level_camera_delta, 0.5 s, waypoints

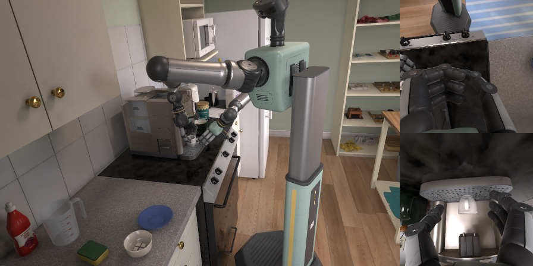R -32 704 1492, -67 70 25, -34 1 -94, 88, tips 0 -54 145, 23 52 147, 0 52 147, -23 52 147. L -106 593 1255, 21 97 -13, -48 -2 -88, 0, tips 0 0 145, 23 -11 108, 0 -11 109, -23 -11 108. Base. Camera 790, -3 41 91, 100 9 0

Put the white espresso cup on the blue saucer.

R466507511499500501499t500500500i500501500m500500500r500501500 L500500500t500500500i500500500m500499500r500500501 B500500500
